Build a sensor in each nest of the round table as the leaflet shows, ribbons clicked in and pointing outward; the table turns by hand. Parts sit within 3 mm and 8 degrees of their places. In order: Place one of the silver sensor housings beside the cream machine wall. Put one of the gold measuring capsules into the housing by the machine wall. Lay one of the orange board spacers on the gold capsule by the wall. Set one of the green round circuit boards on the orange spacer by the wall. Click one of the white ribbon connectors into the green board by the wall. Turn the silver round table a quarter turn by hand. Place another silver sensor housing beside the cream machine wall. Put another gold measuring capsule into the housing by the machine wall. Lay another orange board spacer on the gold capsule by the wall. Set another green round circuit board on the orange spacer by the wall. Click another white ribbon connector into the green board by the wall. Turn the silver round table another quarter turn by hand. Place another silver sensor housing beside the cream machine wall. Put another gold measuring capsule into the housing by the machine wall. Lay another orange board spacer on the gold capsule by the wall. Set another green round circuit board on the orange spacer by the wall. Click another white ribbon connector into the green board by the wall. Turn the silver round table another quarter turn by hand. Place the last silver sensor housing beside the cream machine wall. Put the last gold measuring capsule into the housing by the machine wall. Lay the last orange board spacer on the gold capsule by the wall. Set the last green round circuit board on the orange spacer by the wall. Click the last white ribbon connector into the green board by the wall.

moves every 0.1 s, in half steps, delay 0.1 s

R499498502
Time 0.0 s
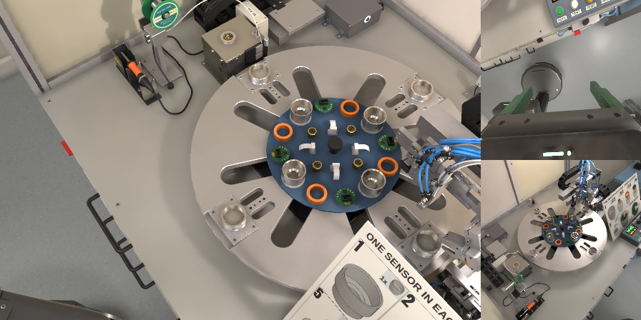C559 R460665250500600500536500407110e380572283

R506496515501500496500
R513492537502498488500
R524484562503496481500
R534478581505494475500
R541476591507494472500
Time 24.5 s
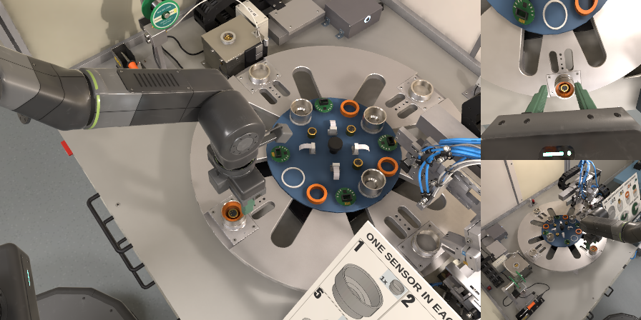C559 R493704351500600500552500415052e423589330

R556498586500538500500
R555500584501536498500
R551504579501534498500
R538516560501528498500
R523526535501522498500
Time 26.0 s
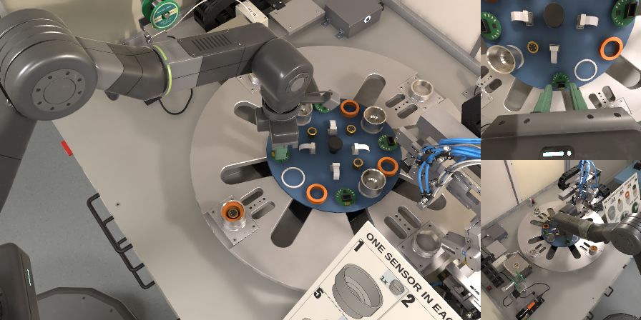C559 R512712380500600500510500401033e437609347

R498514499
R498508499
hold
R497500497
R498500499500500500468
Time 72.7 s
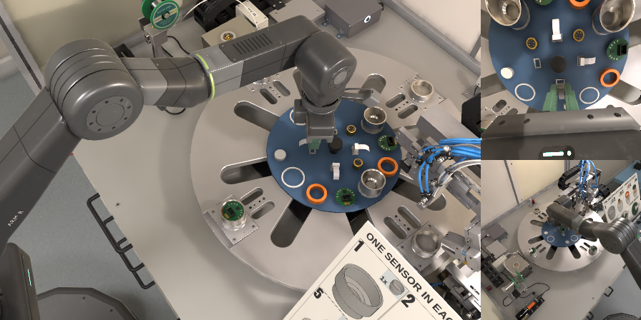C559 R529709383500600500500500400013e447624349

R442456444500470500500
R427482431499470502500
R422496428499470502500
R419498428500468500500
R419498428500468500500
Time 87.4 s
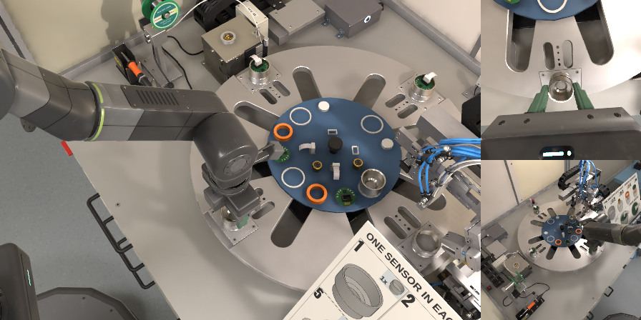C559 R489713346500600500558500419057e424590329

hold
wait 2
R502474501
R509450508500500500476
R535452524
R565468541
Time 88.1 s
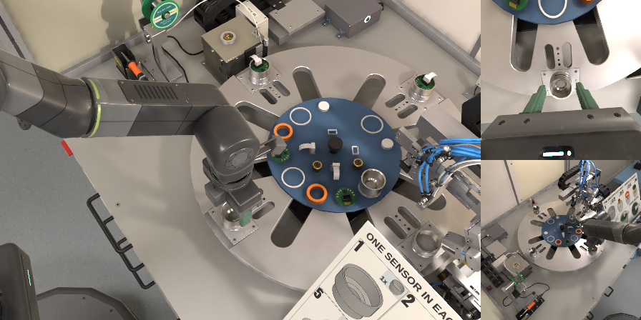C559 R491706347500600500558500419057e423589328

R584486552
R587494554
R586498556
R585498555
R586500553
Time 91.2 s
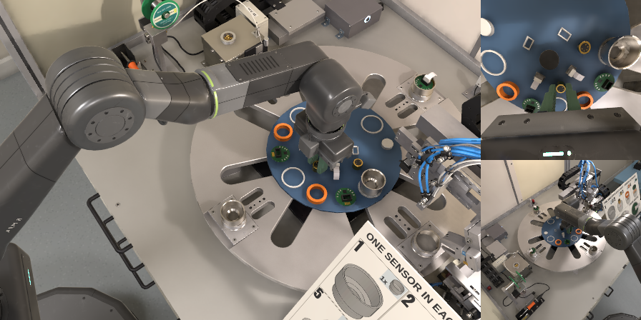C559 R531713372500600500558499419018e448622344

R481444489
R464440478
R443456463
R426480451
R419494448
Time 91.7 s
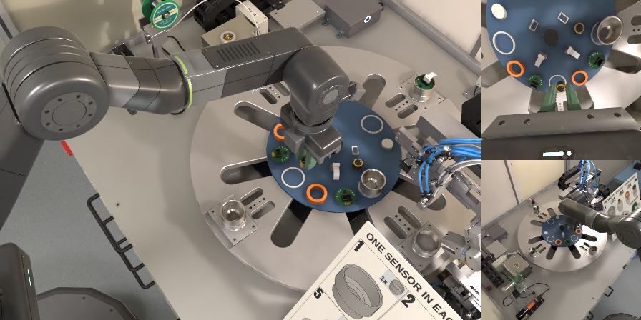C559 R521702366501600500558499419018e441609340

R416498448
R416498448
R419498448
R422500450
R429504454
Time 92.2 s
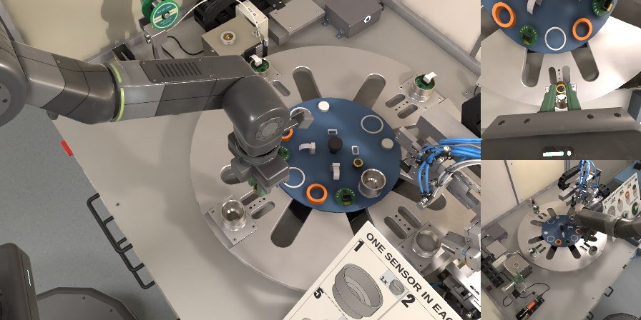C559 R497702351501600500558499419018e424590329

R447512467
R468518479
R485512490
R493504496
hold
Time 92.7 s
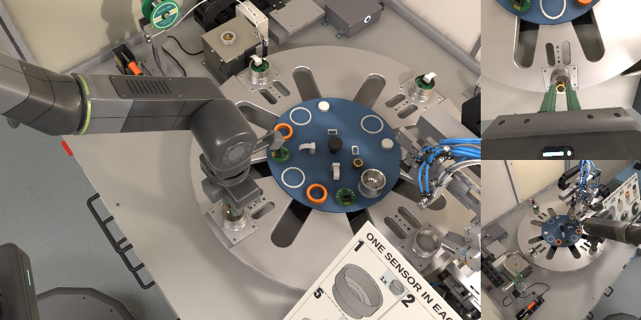C559 R489705345500600500558499419018e420587327

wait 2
R498502499502498501500
R498506499
R498508499
R498508499
R498508499
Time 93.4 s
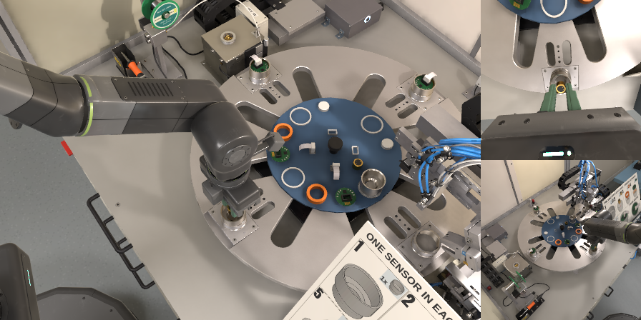C559 R489707345500600500559500419018e421587327

R498510499
R497510500
R497508500
R498504499501500498512
hold
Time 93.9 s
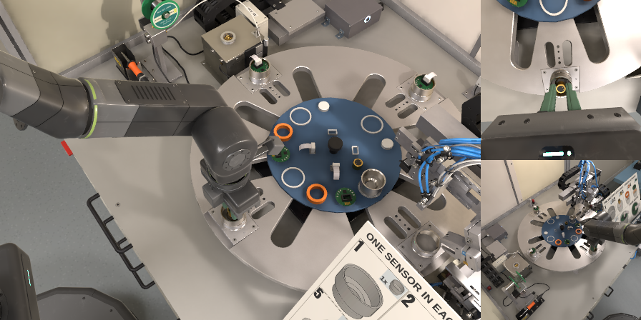C559 R489710346500600500559500419018e423588328

hold
hold
hold
hold
hold
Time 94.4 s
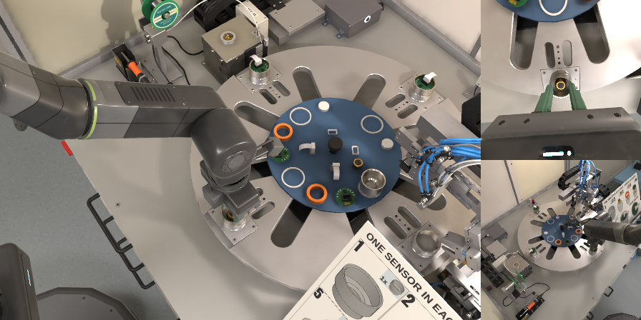C559 R489710345500600501559500419030e422588328

hold
R504478511
R514460527500500500524
R528468554
R543486580
R549496595
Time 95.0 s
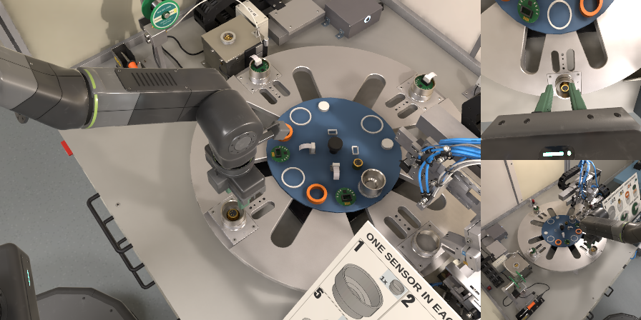C559 R492704352500600501559500419030e422589330

R550498596
R549498595500500500500
R550498593
R548500592
R545504587
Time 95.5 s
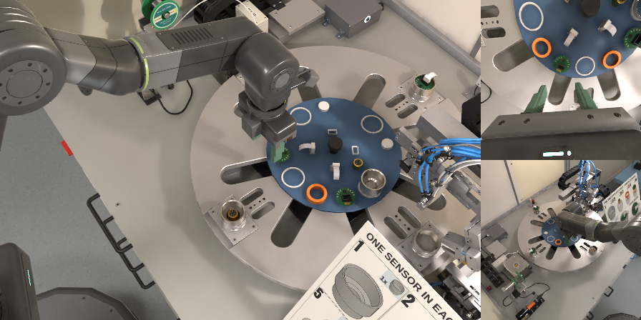C559 R508704381500600500559500419054e433606347

R534516565
R521526538
R508518515
hold
R498498499
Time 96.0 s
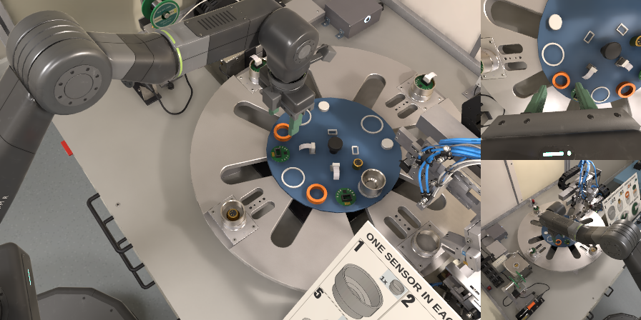C559 R515708394500600500559500419054e438616354

hold
R500502497
R500514497
R500528497
R501532498
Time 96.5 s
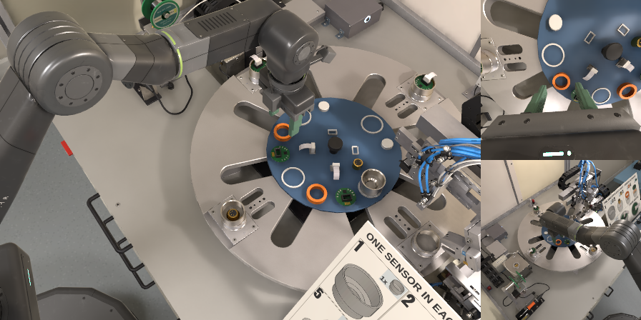C559 R515709394500600500559500419054e438617354

R500528497
R500518497
R498510499
hold
hold
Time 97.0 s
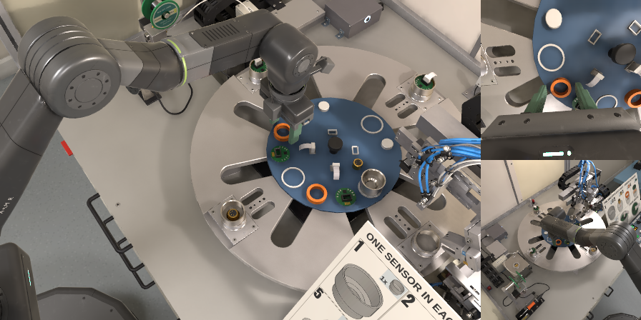C559 R515716394500600500559500419054e440620355

R498498496500500500460
R498498496500500500460
R498498499500500500460
hold
R498498499500500500460
R500498497500500500490
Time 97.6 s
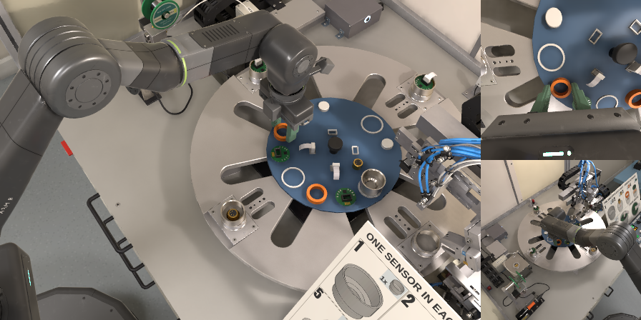C559 R515716394500600500559500419039e440620355

R500494497500500500490
R497476497500500500490
R495456493
R488442477
R476440454
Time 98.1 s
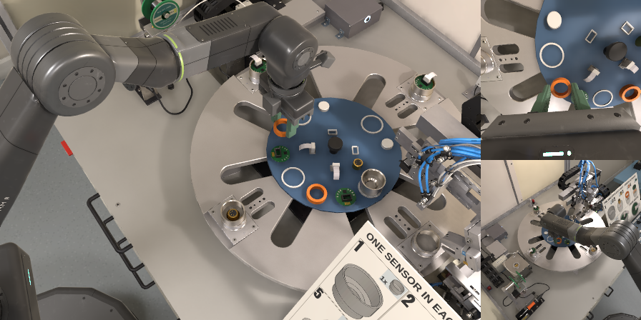C559 R514709392500600500559500419039e437615353

R462458430
R454482415
R450496409
R449498408
R449498408
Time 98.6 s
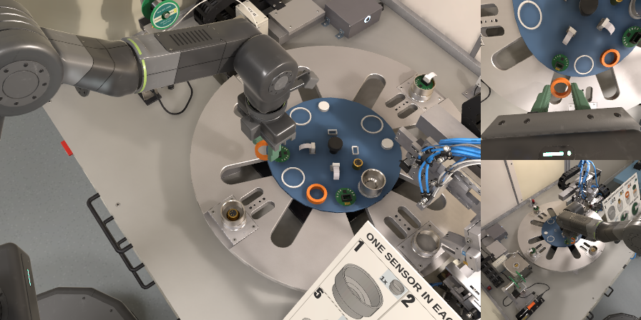C559 R503703372500600500559500419039e430600342

R449498408
R452500411
R456504419
R466512441
R478518461
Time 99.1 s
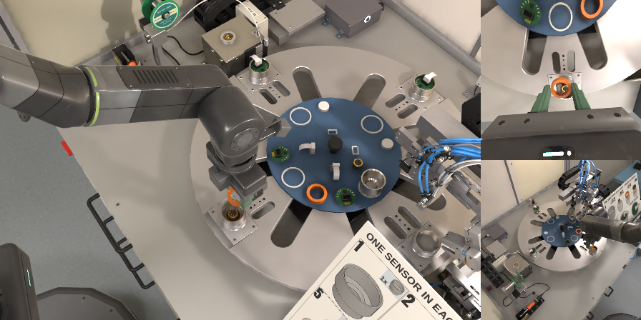C559 R491704349500600500559500419039e422588329

R490512481
hold
hold
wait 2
R498500499
R497504500
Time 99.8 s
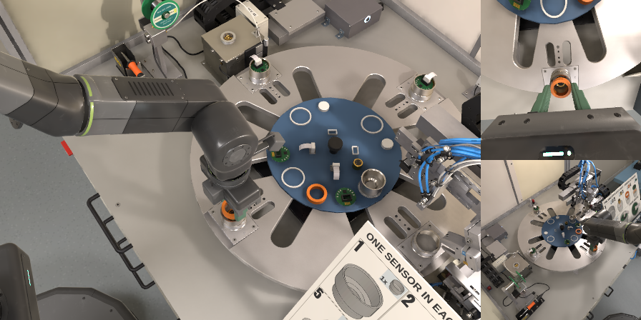C559 R489706345500600500559500419039e421587327

R497506500501502498500
R498508499
R498508499500500500500
R498510499
R498508499
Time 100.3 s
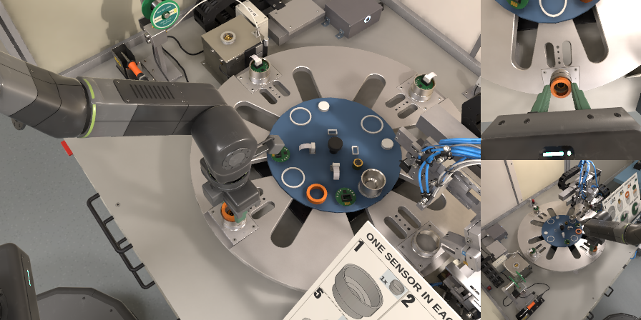C559 R489709346500600500558500419039e422588328

R498504499
R498500499500500500513
hold
hold
hold
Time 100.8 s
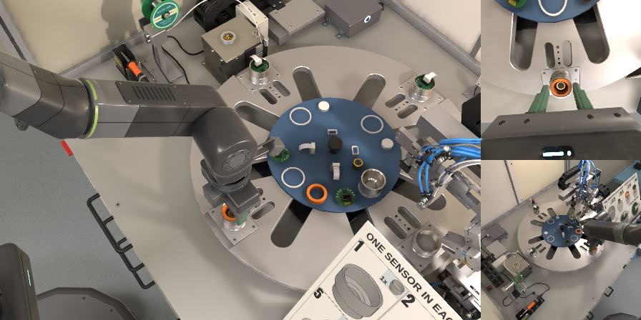C559 R489710346500600500558500419052e423588328

hold
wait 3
R505478509500502500500
R514462524500508500481
R532468550500520500500
R548484574500530500500
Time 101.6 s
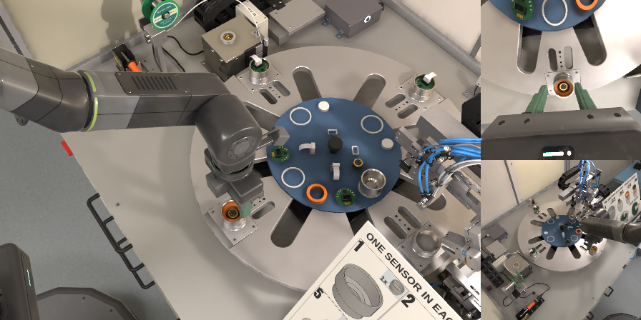C559 R493704351500600500552500415052e423589330

R556496586500536500500
R556498586501536498500
R555500584501536498500
R551504579501536498500
R540516559501528498500
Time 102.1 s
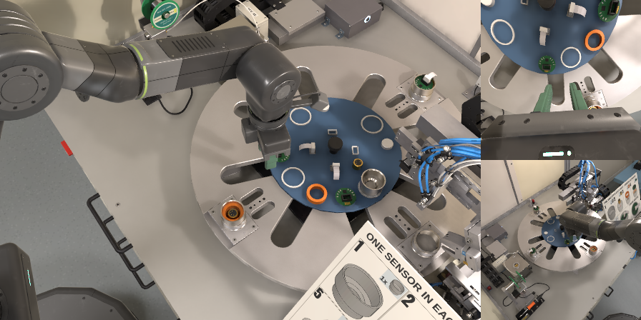C559 R507704373500600500523500403033e431599340

R523524535500520500500
R508516515500512500500
R502504504
R500498497
hold
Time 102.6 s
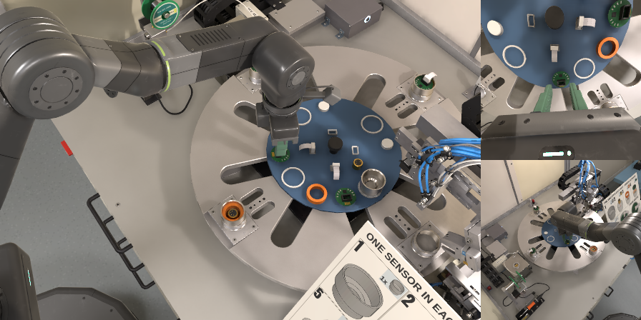C559 R512708380500600499510499400033e436608346

hold
R498498499
R498504499
R498518499503500500500
R498526499
R498524499
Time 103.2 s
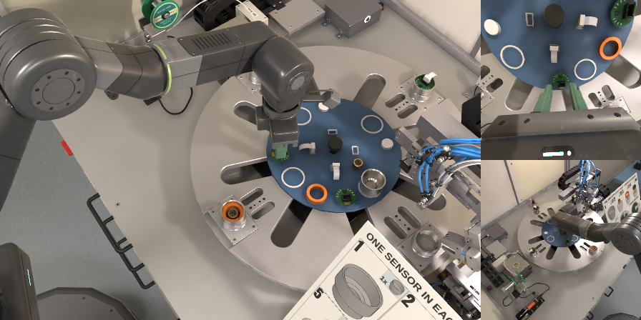C559 R512711380500600500510500400033e436609347

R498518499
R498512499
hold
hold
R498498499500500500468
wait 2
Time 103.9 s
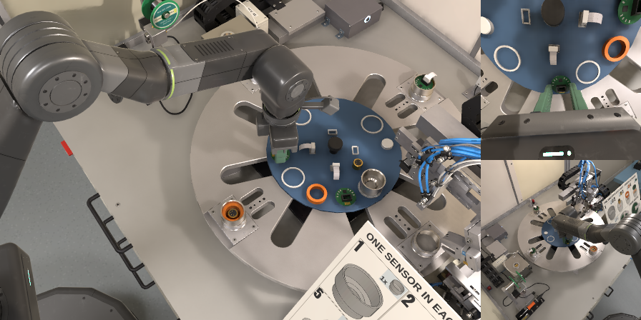C559 R512715380500600500510500400033e437610347

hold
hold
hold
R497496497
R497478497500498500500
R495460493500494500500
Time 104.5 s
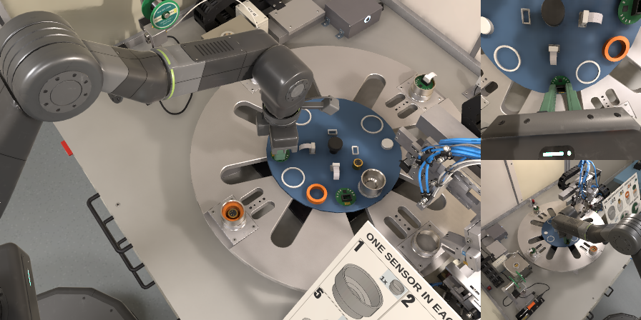C559 R512714380500600500510500400018e437610347

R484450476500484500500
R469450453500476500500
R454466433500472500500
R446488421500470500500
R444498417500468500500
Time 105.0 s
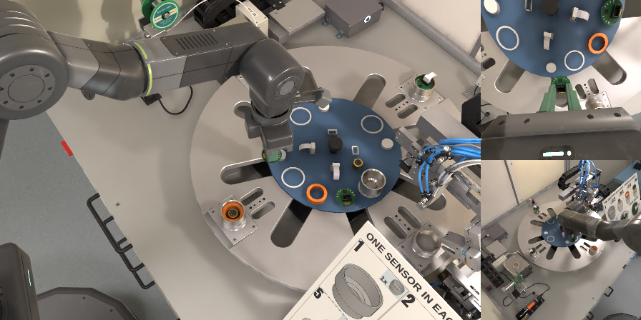C559 R506703371500600501527501404019e430599340

R444498417498468499500
R446500421497470500500
R451504428499472502500
R464512447500480500500
R476518467500488500500
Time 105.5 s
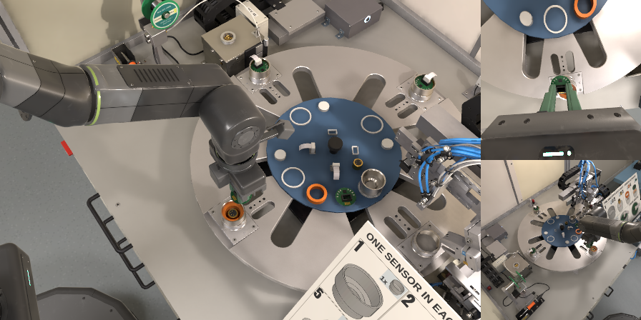C559 R491704349500600500554500416018e421588328

R487512484499494502500
R497504495
hold
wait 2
R497500500
R497504500
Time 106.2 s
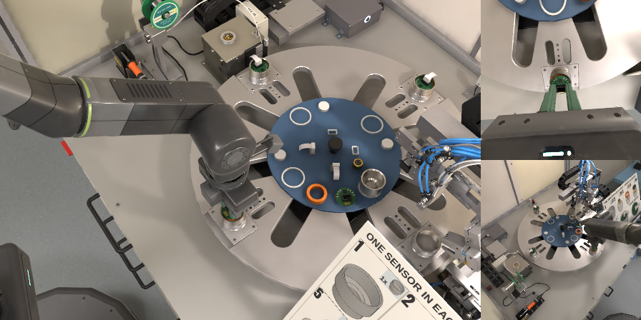C559 R488707345500600500558500419018e421587327

R498506499
R498508499
R498508499
R500508500
R500504500
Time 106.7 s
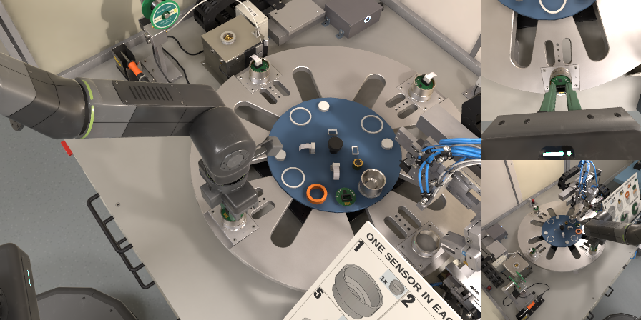C559 R488709345500600500558500419018e422588328

R498502499501500498512
hold
hold
hold
hold
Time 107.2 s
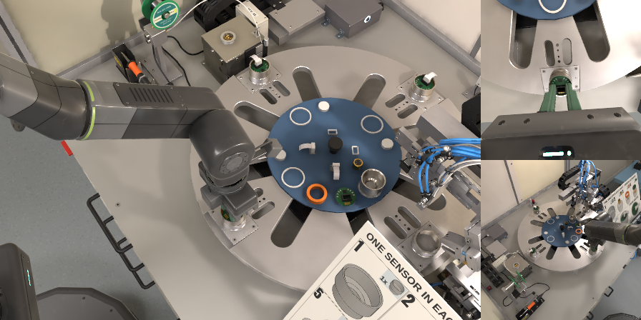C559 R488710345500600501558500419018e422588327

hold
hold
hold
R503480505
R514462514500504500497
R534468534500514500500
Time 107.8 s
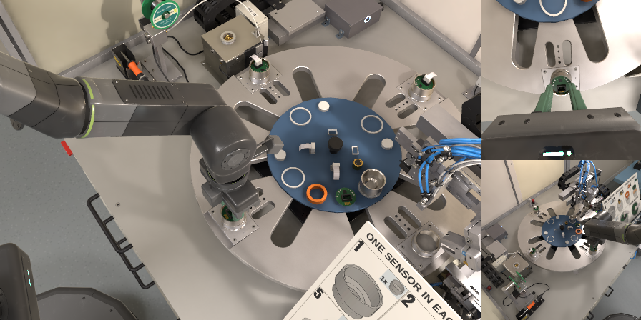C559 R489707346500600501558500419030e422588327

R556484552500524500500
R567494561500530500500
R567496563500532500500
R567498563500532500500
R570500563501532498500
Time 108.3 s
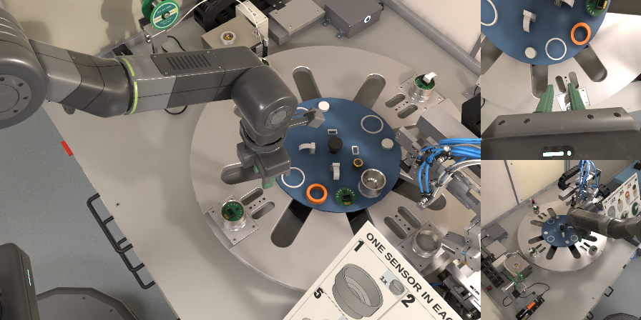C559 R507703363500600500533500406027e432598336

R570500563501532498500
R567498563501532498500
R565500562501530498500
R561506555500528500500
R543516539500524500500
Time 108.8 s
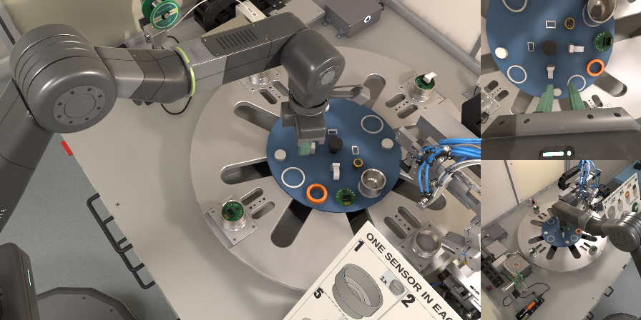C559 R525704379500600500506500400027e442613345

R525524523501518498500
R509516508
hold
R498498499
hold
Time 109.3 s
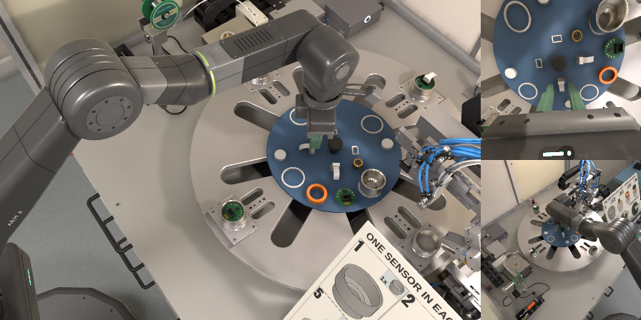C559 R530708384500600500496500400027e447624349

R498502499
R500512497
R500526497500498500500
R498530499
R497524497
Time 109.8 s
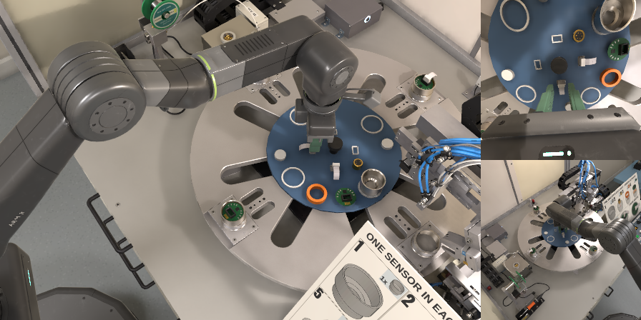C559 R530713384500600500497500400027e448626350

R497516497
R498508499
R498502499
hold
R498498499500500500473
hold
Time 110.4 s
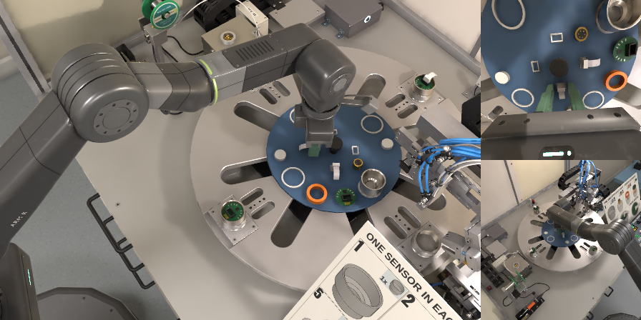C559 R530715384500600500497500400027e448627350

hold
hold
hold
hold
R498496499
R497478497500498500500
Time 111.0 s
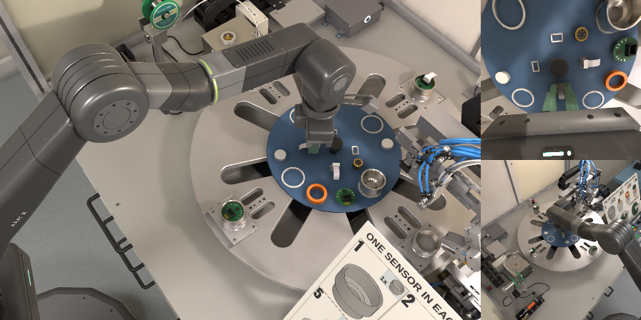C559 R530715384500600500497500400013e448627350

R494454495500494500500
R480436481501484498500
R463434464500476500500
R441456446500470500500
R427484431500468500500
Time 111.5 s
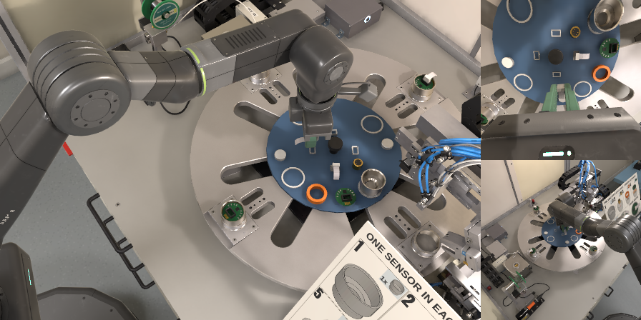C559 R524702378501600500511500401014e440611344

R421496426499468502500
R421498426499470502500
R419498428499470502500
R419498428500468500500
R422500428500470500500
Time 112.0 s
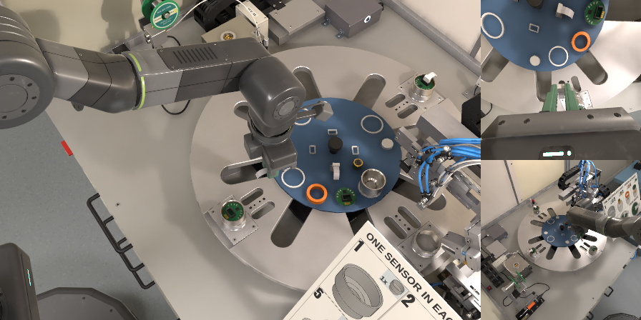C559 R502702358500600500540500408013e426592332

R428502433499472502500
R447510451499478502500
R466518469500486500500
R483514486
R494504495498498499500
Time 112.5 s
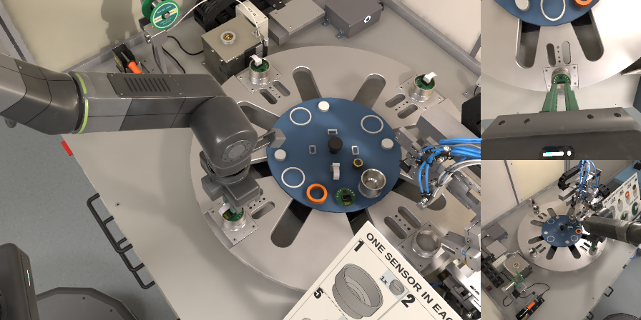C559 R488704345500600501558500418013e420586326

hold
R497498500500500500500
hold
R500502500
R500504500
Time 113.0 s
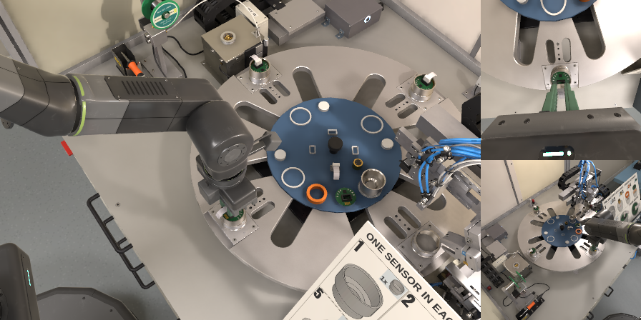C559 R488705345500600500558500419013e420586326

R500506500
R498506499
R498508499
R498508499
R498508499
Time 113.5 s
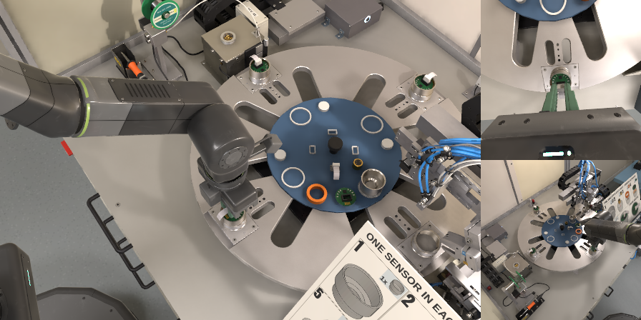C559 R488707345500600500558500419013e421587327

R498508499
R498508499
R498510499
R498514499
R498516499
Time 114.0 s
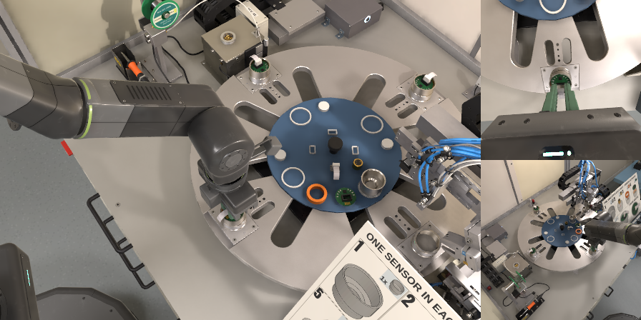C559 R488708345500600500558500419013e421587327

R498518499
R498520499
R500500500
hold
hold
